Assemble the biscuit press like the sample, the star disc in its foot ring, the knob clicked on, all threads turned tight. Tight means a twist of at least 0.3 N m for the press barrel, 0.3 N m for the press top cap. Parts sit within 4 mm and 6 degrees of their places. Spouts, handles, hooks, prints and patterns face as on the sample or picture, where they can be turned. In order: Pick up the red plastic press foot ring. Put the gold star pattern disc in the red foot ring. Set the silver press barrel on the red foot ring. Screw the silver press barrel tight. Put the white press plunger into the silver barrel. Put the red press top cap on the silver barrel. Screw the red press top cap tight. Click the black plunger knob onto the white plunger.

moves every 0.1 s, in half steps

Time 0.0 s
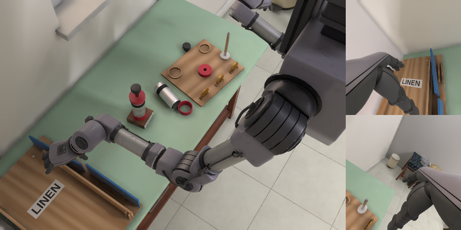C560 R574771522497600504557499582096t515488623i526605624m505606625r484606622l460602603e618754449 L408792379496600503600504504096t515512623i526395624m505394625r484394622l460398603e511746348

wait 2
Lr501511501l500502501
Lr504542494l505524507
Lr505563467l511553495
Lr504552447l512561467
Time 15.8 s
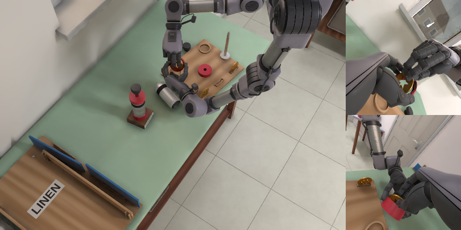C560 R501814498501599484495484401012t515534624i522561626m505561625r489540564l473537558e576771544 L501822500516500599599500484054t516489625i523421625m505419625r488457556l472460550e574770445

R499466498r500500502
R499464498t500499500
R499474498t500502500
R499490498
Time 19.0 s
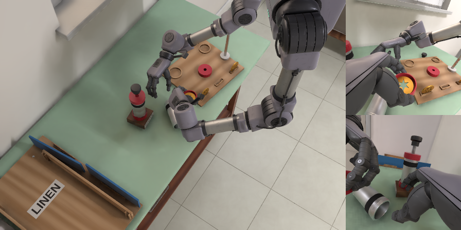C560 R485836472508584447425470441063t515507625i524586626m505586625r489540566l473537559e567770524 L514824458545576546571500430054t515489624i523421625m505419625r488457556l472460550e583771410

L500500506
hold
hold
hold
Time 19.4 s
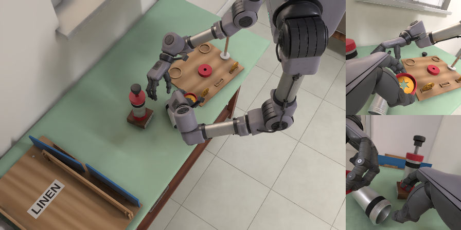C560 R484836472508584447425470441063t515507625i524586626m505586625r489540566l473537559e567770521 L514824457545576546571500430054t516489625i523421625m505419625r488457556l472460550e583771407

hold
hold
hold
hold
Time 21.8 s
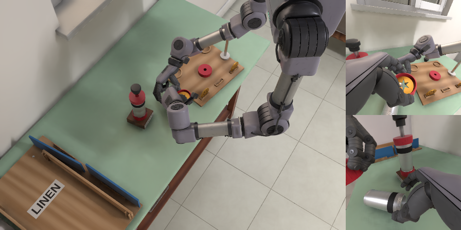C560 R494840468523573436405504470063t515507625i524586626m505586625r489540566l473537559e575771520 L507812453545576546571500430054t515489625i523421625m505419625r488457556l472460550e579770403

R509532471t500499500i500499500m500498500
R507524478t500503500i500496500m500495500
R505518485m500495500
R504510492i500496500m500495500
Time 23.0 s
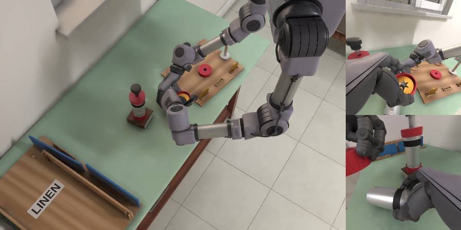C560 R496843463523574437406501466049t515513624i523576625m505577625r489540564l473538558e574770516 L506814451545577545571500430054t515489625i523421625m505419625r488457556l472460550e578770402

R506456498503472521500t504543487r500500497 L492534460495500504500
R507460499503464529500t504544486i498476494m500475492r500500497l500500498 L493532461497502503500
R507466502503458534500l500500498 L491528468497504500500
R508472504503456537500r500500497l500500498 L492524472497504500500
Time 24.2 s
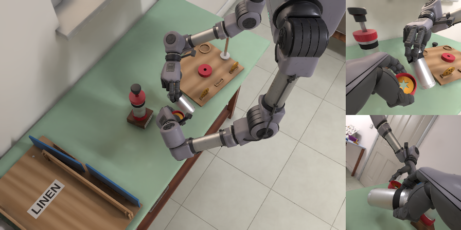C560 R501828465504587451488452413047t514513625i523575625m505576625r488542556l472539552e570770520 L501835442541583539570499428054t515489625i523421625m505419625r488457556l472460550e570769400

R514482507495458538500 L494546539495500510500
R514480507495456538500 L498546547495500510500
R512482508497454537500 L502540551495502507500
R512484508497456537500 L503532550495504504500
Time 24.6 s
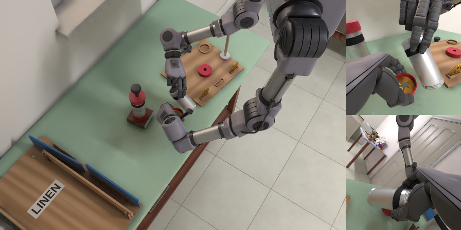C560 R503824466496586449530453417047t515513625i523575625m505576625r488543555l472540551e568770521 L500844452537586535569500427054t515489625i523421625m505419625r488457556l472460550e568770407

R511484507498456538500 L505522546497506503500
R511486507498458538500 L509516542500508500500
R510486505495458538500 L511510538503508497500
R508488506495458538500 L509504532503508497500
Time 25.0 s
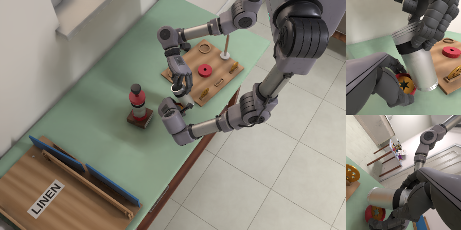C560 R505821468488582445566465433047t515513625i523575625m505576625r488543555l472540551e566770521 L502847461540585534565500424054t515489625i523421625m505419625r488457556l472460550e565769413

R508488506495458538500 L512500529505510496500
R506488508495458538500 L514498525505510493500
R506492508494458536500 L514500522506510492500
R505494506493460532500 L511500519506510492500
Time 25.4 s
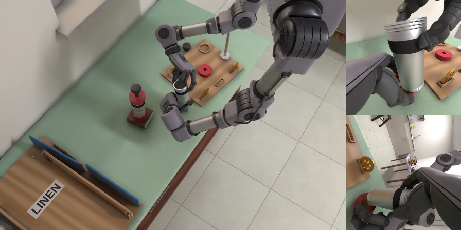C560 R507819469484576437590485459047t515513625i523575625m505576625r488543555l472540551e566770520 L505847466546582534559500419054t515489625i523421625m505419625r488457556l472460550e562769416

R504498505492466528500 L510502515506508492500
R503504503494472524500 L509506511505508493500
R504512502496478517500 L506512508503506495500
R503514503498486510500 L504518505
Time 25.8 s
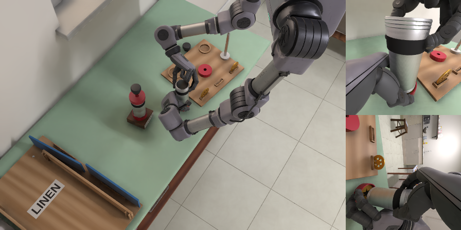C560 R508820469485571431597499477047t515513625i523575625m505576625r488543555l472540551e565769519 L507849468551579534554500416054t515489625i523421625m505419625r488457556l472460550e557767417

R501510502 L501512502
hold
R500500500500500500500 L502502499500502500500
hold
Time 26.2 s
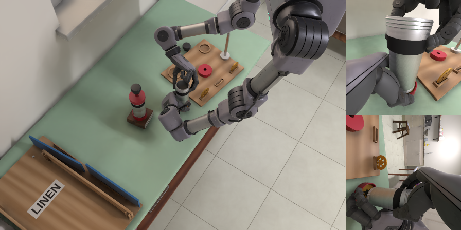C560 R508821470485571431598500479047t515513625i523575625m505576625r488543555l472540551e564769520 L507850469552579534554500416054t515489625i523421625m505419625r488457556l472460550e555767417

L500502500500500500500
R502500499
R503506500507500499500i498477494m500475490
R504512502514500501500 L502502499
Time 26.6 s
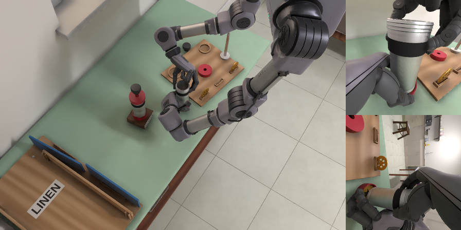C560 R508822470485573433598500479047t515513625i523575625m505576625r488543555l472540551e564769519 L507850469552579534554500416054t515489625i523421625m505419625r488457556l472460550e555767417

R504514502511500501500
R504514502506500500500
R501510502
R500506500
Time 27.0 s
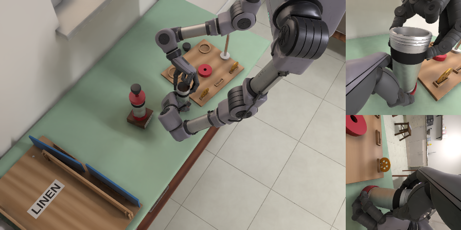C560 R508825470485576436598502479047t515513625i523575625m505576625r488543555l472540551e565769518 L507850469552579534554500416054t515489625i523421625m505419625r488457556l472460550e555767417

hold
hold
hold
R503500500500512500500t503539489i499480495m500478492 L502502499500488500500t503466492i499517497m500518495
R504500499500528500500t503535491i499483496m500480493 L503502497500472500500t503469494i499516498m499517496
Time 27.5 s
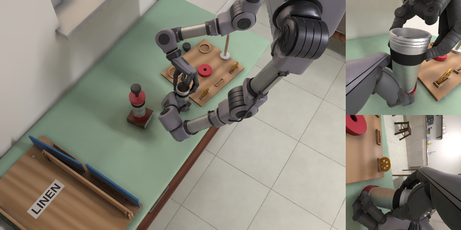C560 R508825470483576437597502476048t515513625i523575625m505576625r488543555l472540551e566770519 L507850469551579535557500418054t515489624i523421625m505419625r488457556l472460550e556767417

R512502495500554500500t503532493i499484497m500481494 L507502496500446500500t503471494i499515498m499516496
R512502492500576500500t503530494i499485497m500482494 L507502496500424500500t503472495i499514498m499515496
R513500491500586500500t502529494i499486497m500483494 L512502495500414500500t503472495i499513498
R511502491500586500500t502522496i499490498m500487496 L510500497500414500500t503473496m499514497
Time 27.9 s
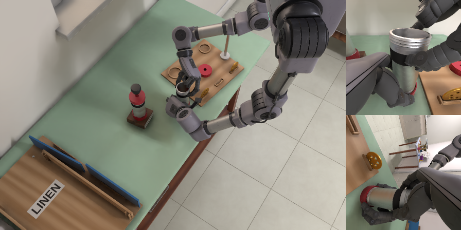C560 R509825469456576453574502433048t515512625i523575625m505576625r488543555l472540551e585770519 L507850469529579555588500453054t515489624i523421625m505419625r488457556l472460550e579771419

R506502492498566501500t501508500i500497500m500496499 L506500498500432500500t503474496m499514497
R503500495498544501500t500501500i500501500m500501500 L503500497500454500500i500512498m499514497
Rt501500500
R497500500500500503500i500501500m500501500 L499500498498498501500t502474496m499513497
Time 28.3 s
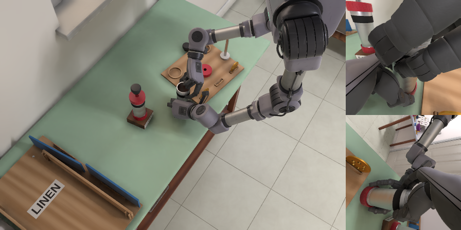C560 R510825469442576470547501412052t514510624i523577625m505578625r488543555l472540551e598768515 L507850469509579561599500486054t516490624i523421625m505419625r488457556l472460550e592769424

R497498503500488503500t501500500i500501500 L497500500498512501500
R497498503498478501500t500498500i500503500m500503500 L497500500500522500500
R494496505498460501500t500495500i501507500m500507500r500499503l500499502 L497500500502540499500
R491494508497442503500t500496500i501507500m500508500r500499505l500499504 L496500501500558500500
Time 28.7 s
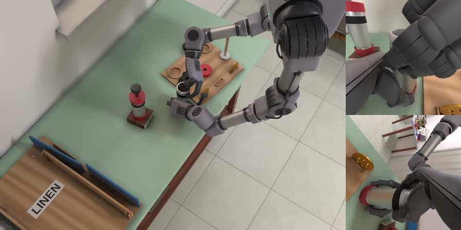C560 R510825469447575460562501421057t515508624i523580626m505581625r488542556l472540551e592770518 L507850469518579559595500470054t516490624i523421625m505420625r488457556l472460550e586770421

R487492509494426502500t500499500m500504500r500500506l500499504 L493500504500574500500
R485490507494418502500t500502500i500501500r500499506l500499505 L493500504500582500500
R487490506496420501500r500499505l500499504 L495500504500580500500
R490492503496430498500t500502500i500499500m500498500r500498505l500499504 L497500503499570498500
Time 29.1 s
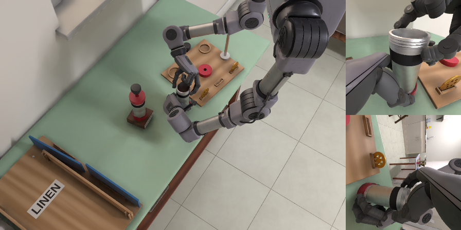C560 R508823469475572435594501466062t515508624i524584626m505585625r489541563l473538557e570770520 L507850469546579540565501424054t516490624i523421625m505420625r488457556l472460550e563769417

R493494501496448498500t500505500i500496500m500495500r500499503 L500500503500552497500
R494496500499472498500i500496500m500495500 L501500502500530497500t500475496i500512499
R502500499500496500500t500505500i500495500m500495500 L503500500500504500500
R507502499500518500500t500504500i500495500m500499500 L503500500500482500500
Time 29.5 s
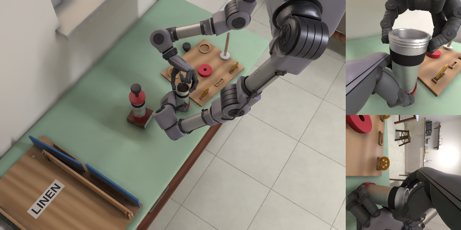C560 R507822469491571430599501488053t515512624i524581626m505580625r489540566l473538560e560769518 L507850468554579528546501411054t515490624i523421626m505419625r488457556l472460550e550765417

R510502499502544499500t500504500i500495500m500501500 L506502498500454500500
R510500497500568500500t500505500i500498500m500497500r500500499 L506502495500432500500
R513502494500588500500t501514498i500495499m500493498r500500497l500500498 L509502495500412500500
R515502493500596500500i500494499r500500498 L510502497500404500500
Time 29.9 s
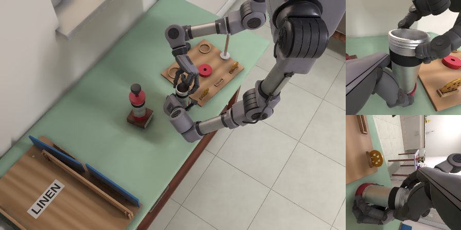C560 R508822469462571441584500446051t514513624i523579626m505579625r489540565l473538559e579771521 L507850468537579549580500440054t514489624i523421626m505419625r488457556l472460550e572770417

R510500494498592501500t501504500i500498500m500499500r500500501l500500499 L509502498500408500500
R508498494498582501500t500498500i500501500m500502500l500500501 L509500498500416500500
R503498495498560501500m500503500 L507500499500438500500t504475496i500512498
R500498497500538503500t501498500i500501500 L504502499500462500500
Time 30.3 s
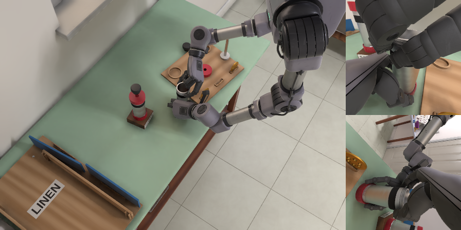C560 R509822469436571470542500409054t514512624i524581625m505581625r489540566l473538559e601767515 L508850468505579562600500493054t514489624i523421626m505419625r488457556l472460550e594769425

R499500498500518503500t501498500i500501500m500502500l500500501 L499502498498482501500
Rt500498500i500502500m500502500
Rt500499500
hold
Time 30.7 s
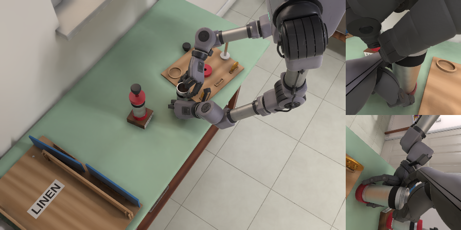C560 R508822469433570476534500406058t515510624i524582625m505583625r489540566l473538560e604766513 L507850468500579561600500500054t516490624i523421625m505420625r488457556l472460550e596768427

R500500500500498500500 L500500500500502500500
R498500501500490500500i500501500 L498500501500510500500
R498500501500476500500 L497500500500522500500
R495500504500454500500 L494500502502546499500
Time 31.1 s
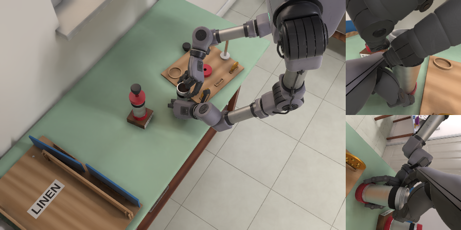C560 R509822469437570467546500411058t515510624i524583625m505584625r489540566l473538560e602767515 L507850469506579561599501489054t516490624i523421625m505420625r488457556l472460550e594769425

R492500506500432500500 L493500504502570499500t501475496i500511498m499513497
R487498509500414500500 L490500503500586500500
R489498509502406499500t500502500i500498500m500499500 L493500504500594500500
R488498508502406499500t500505500i500495500m500495500 L494500502500594500500
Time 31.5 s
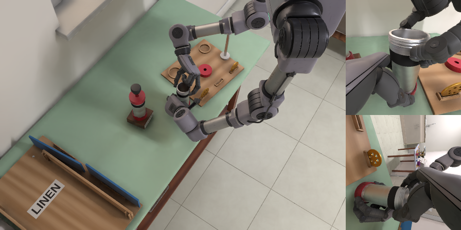C560 R508822469467570437589501454057t515511624i524583625m505583625r489540566l473538560e579771521 L507850469540579546574501433054t516490624i523421625m505420625r488457556l472460550e572770418

R488498505500418497500t500505500 L496500501500582497500
R494498502500440497500t500505500i500495500m500495500 L498500501500560497500
R497500500500464497500t500501500i500499500m500499500 L501498502502536499500
R504502499502492499500t500510499i500496499m500496499r500500499l500500499 L505500503500508500500
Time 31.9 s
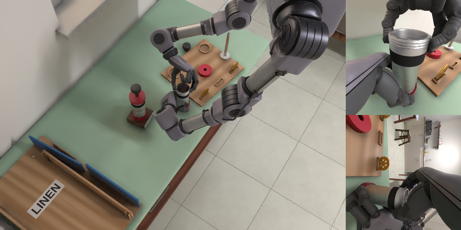C560 R507822469493571429599500490052t515513624i523580625m505580625r489540566l473538560e560769519 L507850468555579528545501411054t516490624i523421625m505420625r488457556l472460550e550765417

R504502499500516500500t501519497i499492499m500492498r500500497l500500497 L503500500499484498500
R510502499500546500500t501524496i499489499m500489498 L504500499499456498500
R510502497500568500500t502523496r500500497 L505502496500432500500
R516502494500588500500t503524496i499488499m500488498r500500497l500500498 L510502497500412500500
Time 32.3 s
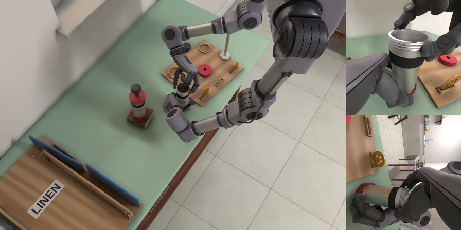C560 R508822469468571437589500454049t514514624i523579625m505579625r489540563l473538557e572770520 L507850468541579545574500433054t514490624i523422625m505420625r488457556l472460550e564769417

R515502493500598500500t502519497i499491499m500491498r500500498 L510502497500402500500
R512500492500594500500t501506500i500497500m500497500r500500501l500500499 L512500498501406502500
R508500494498584501500t501500500i500501500m500501500l500500501 L509500498501416502500
R503500495498558501500t500499500i500501500m500501500 L506502498500442500500
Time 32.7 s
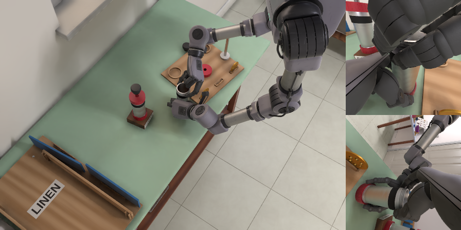C560 R509822469437571468545499411052t514513624i523579625m505580625r489540563l473538556e598768517 L507850468507579561599500489054t514490624i523421625m505419625r488457556l472460550e591770423

R500500497500534503500i500501500m500501500 L502500499500464500500
R497500500501508502500t500499500i500501500m500501500 L497500500500492500500
R498500501500482500500t500497500i500503500m500503500 L498500501498516501500
R493500504500454500500i500503500m500504500 L493500501498544501500
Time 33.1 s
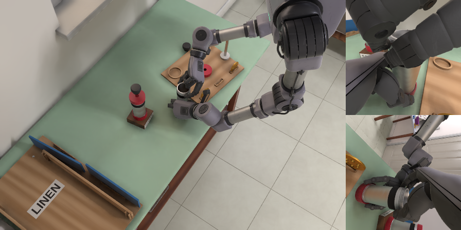C560 R509822468437571468546500411056t514511624i524582625m505582625r489540563l473538557e602767515 L508850469507579561599500489054t515490624i523421625m505420625r488457556l472460550e594769425

R491500508500432500500m500502500 L493500504500568500500
R489500509500414500500r500500501l500500501 L490500503500588500500
R489500509500404500500t501502500i500498500m500498500r500500503l500500503 L491500502502596499500
R488500508500406500500t501505500i500495500m500495500 L494500502502594499500
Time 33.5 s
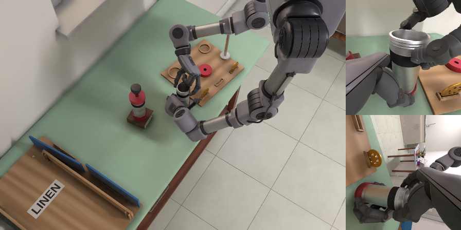C560 R508822469467570437589501455057t514510624i524583625m505583625r489540565l473538559e579771521 L507850469541579546574501432054t516490624i523421625m505420625r488457556l472460550e572770418

R487498506500418497500m500495500 L496498501500582500500
R494498502500440497500t501505500i500495500m500495500 L500498503500558500500
R497498500500466497500t501500500i500499500m500499500 L501498502500534497500
R503500500502492499500t500508499i500496499m500496499r500500499l500500499 L503500500500508497500
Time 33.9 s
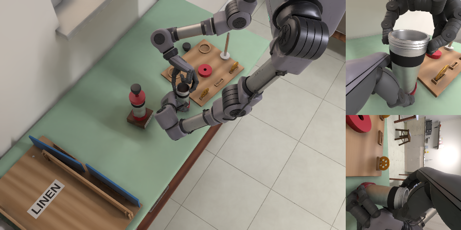C560 R508822469492570429599500489052t515512624i523580626m505579626r489540566l473538560e560769518 L507850469555579528545500411054t516490624i523421625m505420625r488457556l472460550e550765417

R503502500502516499500t501518498i499492499m500492498r500500497l500500497 L502500499500484500500
R510502499500544500500t501524496i499489499m500489497 L503500497500456500500
R513502497500568500500i499489499r500500497 L507502496500432500500
R515502496500586500500t503524495i499487498m500488497r500500497l500500498 L509500495500414500500
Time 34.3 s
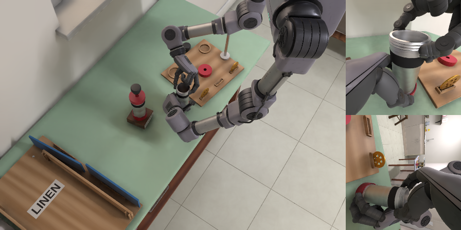C560 R508822469468571437589500454049t514514624i523579625m505578625r489540562l473538557e572770520 L507850469541579545574500433054t514490624i523421625m505420625r488457556l472460550e564769417

R512500492500598500500t502518497i499491499m500491498r500500498 L509500495500402500500
R512500492498594501500t501506500i500497500m500497500r500500501l500500499 L509500498501406502500
R508500494498582501500t500499500i500501500m500501500l500500501 L506500498501418502500
R502500496498560501500 L503500497500440500500
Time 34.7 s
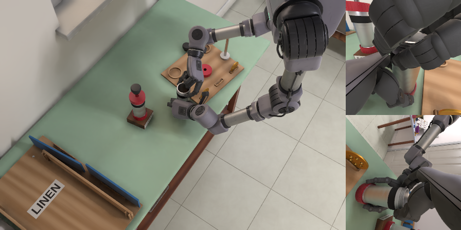C560 R509823469438571468545499411052t513513624i523580625m505579625r489540563l473538556e598768517 L508850468507578562599500489054t514490624i523421625m505419625r488457556l472460550e591770423

R500498497500536503500i500501500m500501500 L502500499498462501500
R499498498501518502500t500499500i500501500m500501500 L497500500498482501500
Rt500497500i500503500m500503500 L500500500500494500500
Ri500504500m500504500
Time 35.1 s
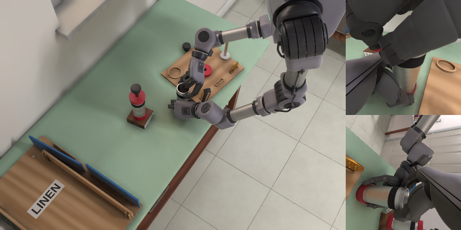C560 R509822469434571476535500406056t513511624i524582625m505582625r489540563l473538557e604766513 L507850468500579562600500500054t515490624i523421625m505420625r488457556l472460550e596768427

Ri500503500m500503500
Rt501499500i500501500m500501500r500500502l500500501 L500500500500502500500
R498500501500490500500t501500500l500500502 L498500501500510500500
R497500503500476500500t501500500r500500502l500500502 L497500500500522500500
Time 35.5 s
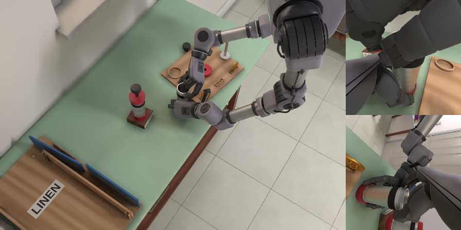C560 R509822469435571472539500408059t514510624i524584625m505584625r489540565l473538558e604767514 L507850468503579562600500496054t515490624i523421625m505420625r488457556l472460550e595768426

R494500505500454500500t501500500r500500502l500500502 L494500502500546500500
R494500508500432500500 L493500504500570500500
R489500509500412500500 L491500502500588500500
R487500509500404500500t500502500i500498500m500498500 L491500502500594500500
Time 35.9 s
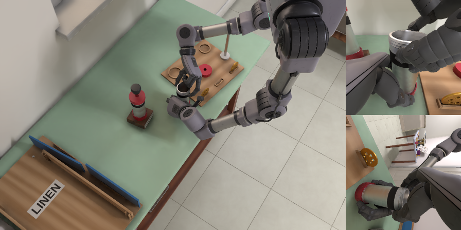C560 R508823469457571444580501440059t515510624i524584625m505584625r489540566l473538559e586770520 L507850469532579552585500447054t515490624i523421625m505420625r488457556l472460550e580771419

R487500506499408498500t500505500i500495500m500495500 L494500502500592500500
R488498505500418497500m500495500 L495500504502584499500
R494498502500440497500t500505500i500495500m500495500 L500498503502560499500
R497500500502464499500t500499500i500499500m500498500 L501498502500536500500
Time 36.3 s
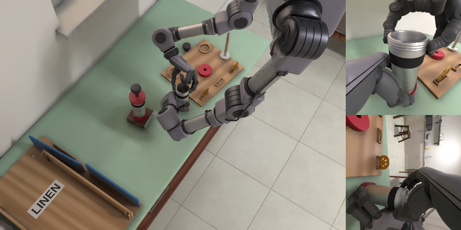C560 R507822469490570430599500487052t515512624i523580625m505580626r489540566l473538559e562769519 L507850469553579530548501412054t515490624i523421625m505420625r488457556l472460550e553766417

R504502499502492499500t500508499i500497500m500496499r500500499l500500499 L506500500499508498500
R506502498502516499500t501518498i500493499m500492498r500500497l500500497 L503500500500484497500
R509502498500546500500t502525496i499489499m500489498 L503500497502456499500
R510502497500568500500m500489498r500500497 L505502496500432500500
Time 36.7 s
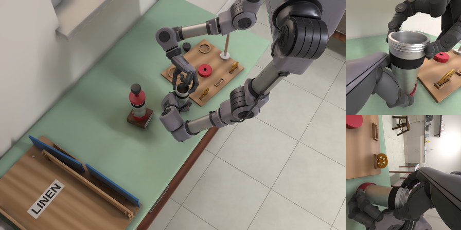C560 R507822469477571433595500468049t514514624i523578625m505579625r489540563l473538557e566770519 L507849468547579539563501423054t514490624i523421625m505420625r488457556l472460550e557768417

R516502494500586500500t503525495i499488498m500487497r500500497l500500498 L509502495500412500500
R513502494500596500500t502519497i499491499m500490498r500500498 L510502497500404500500t504475496i500511499m499513497
R512502492498594501500t501506500i500497500m500497500r500500501l500500499 L510502497500406500500
R509500492498582501500t501500500i500501500m500501500l500500501 L510500499500418500500
